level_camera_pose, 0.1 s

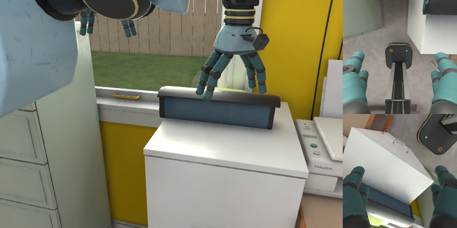R 130 188 570, -1 100 2, -94 0 -34, 112, tips 19 -66 131, 19 66 131, -19 66 131, -19 -66 131. L -170 90 773, 0 100 0, 96 0 -26, 112, tips 19 66 131, 19 -66 131, -19 -66 131, -19 66 131. Camera 383, 0 40 92, 100 0 0
R532547393499600502406500466112t500500500i500500500m500500500r500500500 L457522443500600500596500474112t500500500i500500500m500500500r500500500

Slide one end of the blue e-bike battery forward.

R529550398499600503411500454112 L456522443500600500596500474112
